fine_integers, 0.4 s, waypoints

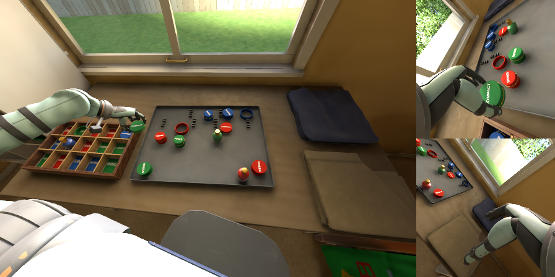R 298 -363 342, -1 0 -100, 92 39 -1, 81, tips 13 -10 103, 18 89 104, 3 90 105. L 398 437 116, 1 -1 -100, -86 51 -1, 36, tips 12 -5 105, 13 -70 105, 5 -38 52. Camera 156 26 548, 51 22 -83, 32 -95 -6
29776,-36332,34188,-17385,-26109,84,8060,1260,-1036,10329,1783,8899,10428,339,8963,10528,39774,43663,11604,-15463,27288,-163,3610,1179,-520,10458,1260,-7025,10537,514,-3757,5231

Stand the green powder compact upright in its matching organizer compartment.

29759,-36277,34201,-17378,-26107,81,8060,1258,-1031,10331,1785,8896,10429,337,8960,10529,32282,51756,9057,-15173,27507,-12,2098,1199,-1813,10385,1352,-5794,10428,512,-3758,5218
